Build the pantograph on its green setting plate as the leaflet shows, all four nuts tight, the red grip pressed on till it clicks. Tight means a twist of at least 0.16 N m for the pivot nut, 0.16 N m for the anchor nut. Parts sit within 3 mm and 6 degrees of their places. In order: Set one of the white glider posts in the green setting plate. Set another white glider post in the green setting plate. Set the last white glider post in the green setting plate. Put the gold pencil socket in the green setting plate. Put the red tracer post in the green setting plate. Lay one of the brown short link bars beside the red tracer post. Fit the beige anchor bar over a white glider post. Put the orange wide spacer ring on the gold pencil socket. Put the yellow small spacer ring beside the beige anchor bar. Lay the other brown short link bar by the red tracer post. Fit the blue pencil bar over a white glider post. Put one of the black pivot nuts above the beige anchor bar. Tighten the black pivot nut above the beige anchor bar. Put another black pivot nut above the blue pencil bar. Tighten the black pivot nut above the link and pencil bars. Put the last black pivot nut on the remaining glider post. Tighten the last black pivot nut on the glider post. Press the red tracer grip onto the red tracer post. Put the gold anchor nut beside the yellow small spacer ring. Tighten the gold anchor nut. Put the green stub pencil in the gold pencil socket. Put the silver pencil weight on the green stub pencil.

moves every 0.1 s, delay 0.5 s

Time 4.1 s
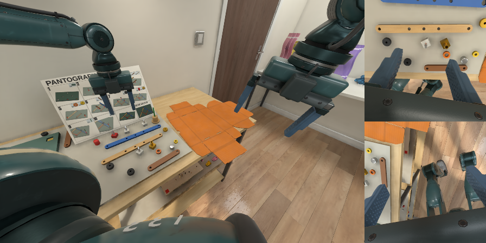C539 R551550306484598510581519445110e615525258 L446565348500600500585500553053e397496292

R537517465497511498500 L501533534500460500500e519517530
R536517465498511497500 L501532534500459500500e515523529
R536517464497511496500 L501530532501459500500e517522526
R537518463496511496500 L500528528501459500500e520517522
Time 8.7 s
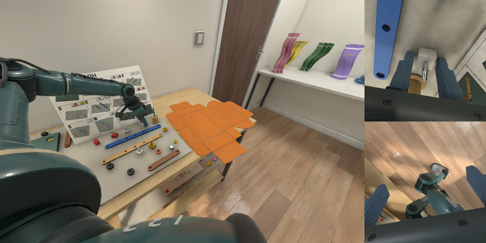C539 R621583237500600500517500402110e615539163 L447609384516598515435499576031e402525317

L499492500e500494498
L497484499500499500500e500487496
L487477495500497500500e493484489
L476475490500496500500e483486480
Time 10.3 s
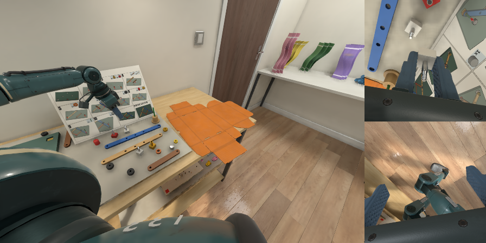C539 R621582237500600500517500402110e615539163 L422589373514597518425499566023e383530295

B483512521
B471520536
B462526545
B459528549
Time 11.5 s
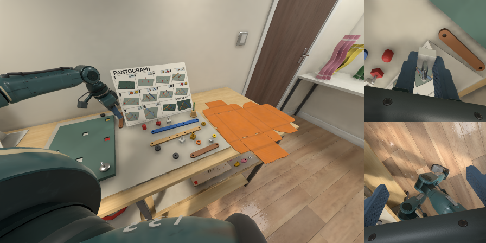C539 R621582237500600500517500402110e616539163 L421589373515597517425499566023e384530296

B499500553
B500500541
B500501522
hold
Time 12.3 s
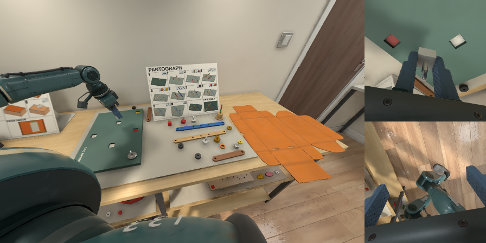C539 R621582237500600500517500402110e615539163 L421589373514597517425499566023e383530295

hold
B500500507
B500500523
B500500541
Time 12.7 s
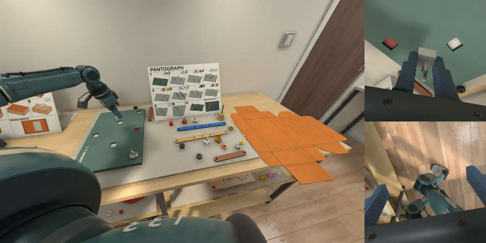C539 R621582237500600500517500402110e615539163 L421589373514598517425499566023e383530295

B501499554
B501499557
B501500550
B500500534
B500500515
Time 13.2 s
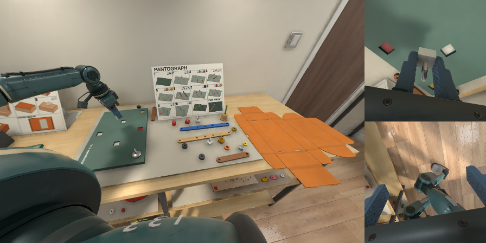C539 R621583237500600500517500402110e615539163 L421589373514598517425499566023e383530295

hold
hold
hold
hold
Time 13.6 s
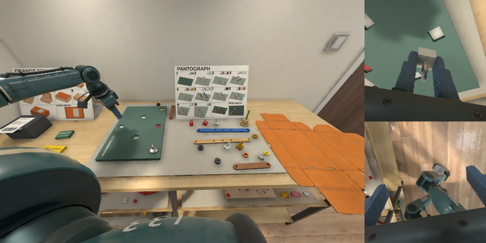C539 R621582237500600500517500402110e615539163 L421589373514597517425499566023e383530295

hold
R500499500 L500499500
R500495500e500495500 L500495500e500495500
R500487500e500486500 L500487500e500486500
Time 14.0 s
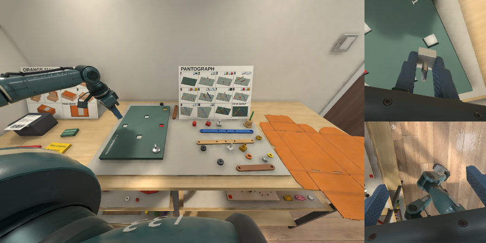C539 R621582237500600500517500402110e615539163 L421589373514598517425499566023e383530295

R500479500e500479500 L500478500e500479500
R500474500e501477501 L500473500e500476500
R500472500e501477501 L500472500e500476500
R500474500e500476501 L500474500e500476500
R500478500e500477500 L500478500e500477500
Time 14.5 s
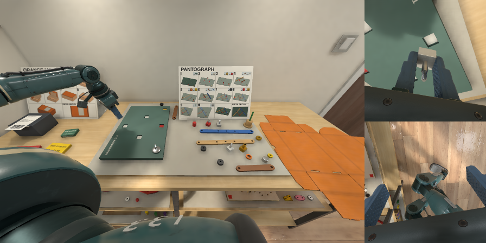C539 R621582237500600500517500402110e615539163 L421589373514598517425499566023e383530295

R500485500e499478499 L500485500e500479500
R500493500e499486499
hold
R500500500 L500500500
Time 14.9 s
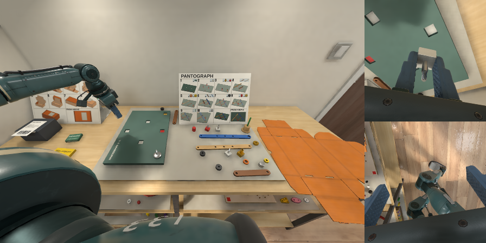C539 R620581237500600500518500402110e615539163 L421587373514598517425499566023e383530295

hold
hold
L494507497500505500500
L489515495500513500500
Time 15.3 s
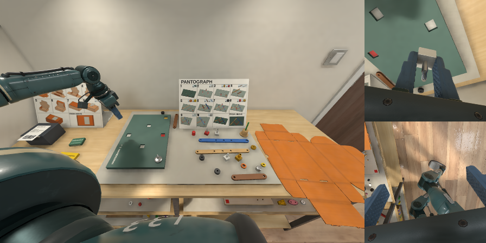C539 R620583237500600500517500402110e615539163 L421589373514598517425499566023e383530295

L485521492500524500500
L484522491500534500500
L482525490500538500500
L480526489500538500500
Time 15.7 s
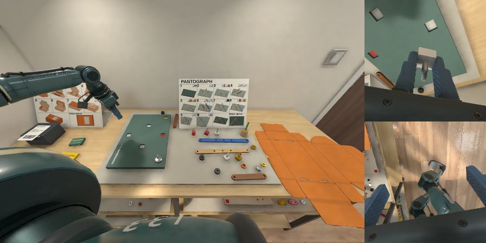C539 R620583237500600500517500402110e615539163 L420590373514598517427499568023e382532295

L478530488500533500500
L478532489500526500500
L485532496500515500500e502518500
L495529503e505522503
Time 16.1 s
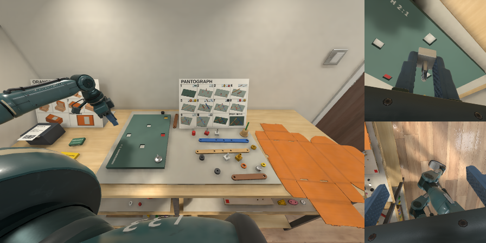C539 R621583237500600500517500402110e615539163 L414599369520598509462499593023e380542292

L502526508501501501500
L513519515
L526509524
L530502526
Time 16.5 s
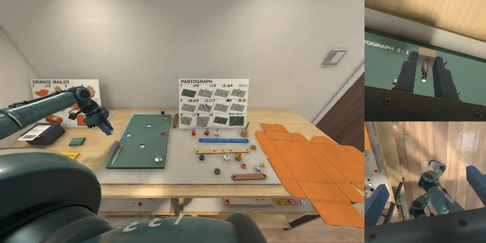C539 R621583237500600500517500402110e615539163 L405613365523597501498499600023e381551291

L523499522
L512499514
hold
hold
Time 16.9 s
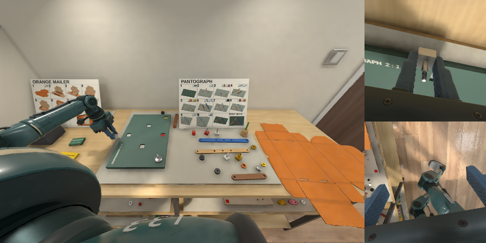C539 R621582237500600500517500402110e615539163 L411621372522598501499499600023e387564297

hold
L501499500
L504501500
L507502500
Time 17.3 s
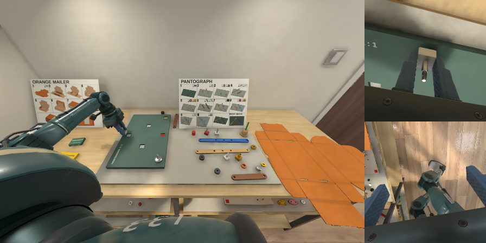C539 R621583237500600500517500402110e615539163 L417621378522598501499499600023e393569303

L508503499500501500500
L508502499
L507502499
L506502500
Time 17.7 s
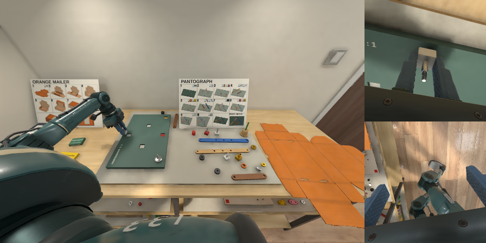C539 R621583237500600500518500402110e615539163 L417621378522598501499499600023e393569303

L504501500
L503501500
L501503500
L500505500
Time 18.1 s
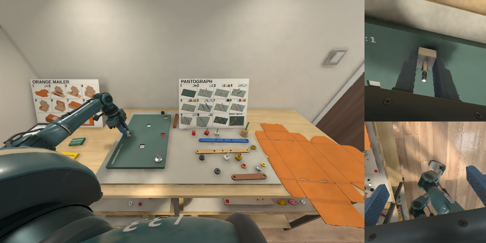C539 R621583237500600500517500402110e615539163 L421622377522598501500499600023e394570303

L500506500
L500506500
hold
hold
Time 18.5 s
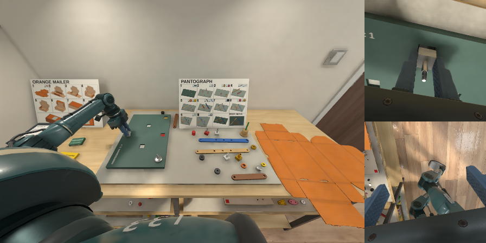C539 R621583237500600500517500402110e615539163 L422622377522598501500499600023e394571303

hold
L500500500500500500515
L500500500500500500509
hold
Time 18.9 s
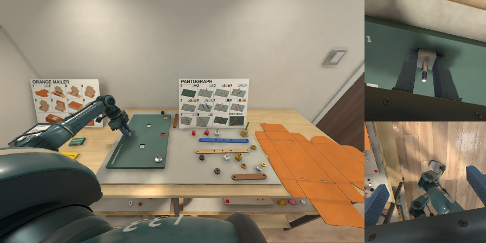C539 R621583237500600500517500402110e615539163 L422625377522598501500499600023e395572303

hold
L500494500
L500482500
L506472498500502500500
L517468494500505501500
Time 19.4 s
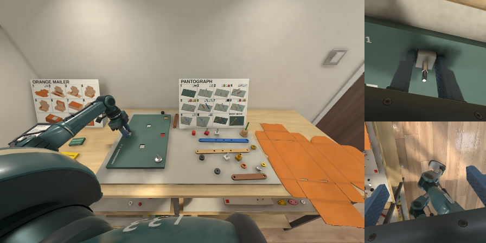C539 R621583237500600500517500402110e615539163 L422625377522598501500499600032e395572303

L531475490500508501500
L543487487500510502500
L550498485500511502500
L553501485500512502500
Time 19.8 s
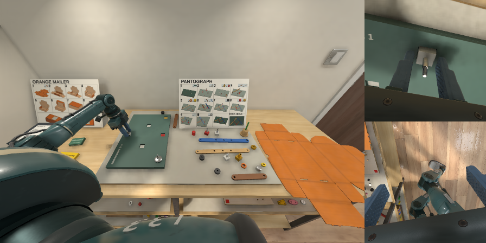C539 R621583237500600500517500402110e615539163 L422620377522598501500499600032e394570303

L553503484500512502500
L553503484500511502500
L552503484501511501500
L553502485502512501500
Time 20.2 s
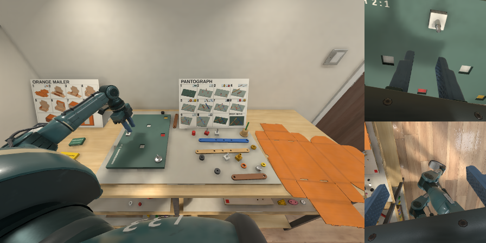C539 R621583237500600500517500402110e615539163 L436612373519598499512498599032e397571306

L553502485503512500500
L554502485503511499500
L553502485503511498500
L553502485503511498500
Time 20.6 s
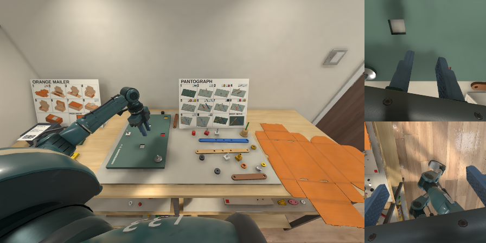C539 R621583237500600500517500402110e615539163 L458613367516599497529499596032e406577311

L553502485503511498500
L554502485503511498500
L554502485503511499500e537503509
L553502485503512500500
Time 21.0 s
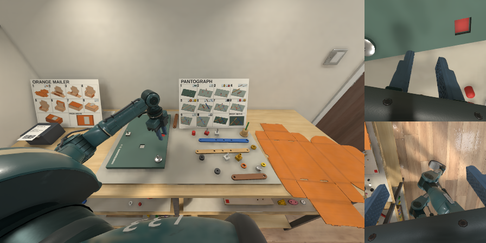C539 R621583237500600500517500402110e615539163 L481614360515599498544495590032e419582316

L552503485502512501500
L552503485502511502500
L552502485502511503500
L552502485502512504500
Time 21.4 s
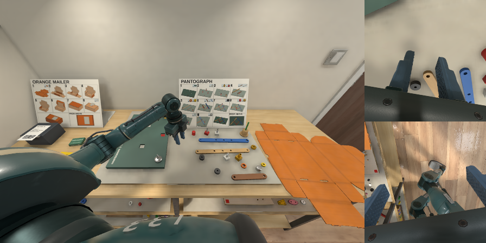C539 R621583237500600500517500402110e615539163 L503614354517599500558490581032e434585319

L551502485502512505500
L548502486501512506500
L542502487501512506500
L534502490502511506500
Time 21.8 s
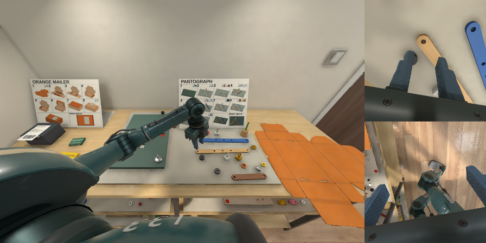C539 R621583237500600500517500402110e615539163 L526616348514599500571490570032e454585322

L522501493502509504500
L510500497
L502500500500501500500
hold
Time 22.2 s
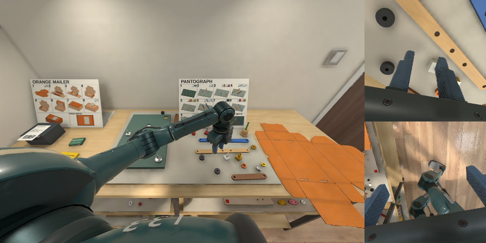C539 R620583237500600500517500402110e615539163 L546617342506600500583495556032e475579320

hold
L499507501
L498515503
L498520503e497504499
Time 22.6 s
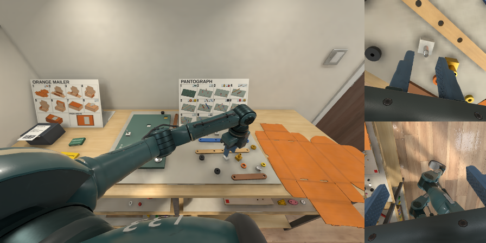C539 R620583237500600500518500402110e615539163 L554617339501600501588499547032e483576318

L499521502
L499517501
L499513500
L500507500
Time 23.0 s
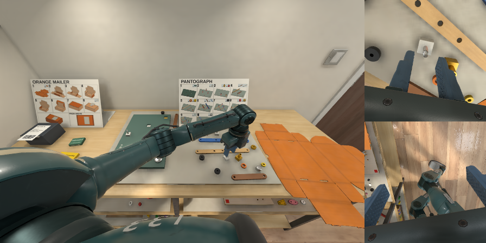C539 R621583237500600500517500402110e615539163 L554619340501600501588499547032e482577318

hold
hold
L500499500500500500481
hold
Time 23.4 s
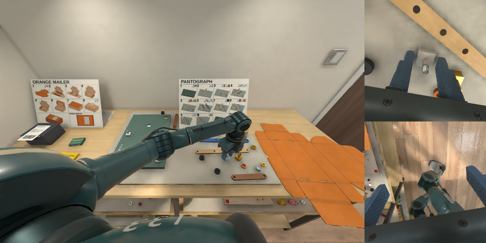C539 R621583237500600500517500402110e615539163 L553627340501600501588499547032e482579317

hold
hold
L500498500
L498491500500501500500
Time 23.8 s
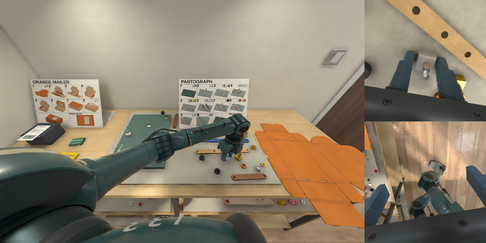C539 R621583237500600500517500402110e615539163 L553628340501600501588499547032e482579317

L492483501500502500500
L476483504500504499500
L460489506500506499500
L450495508500506498500
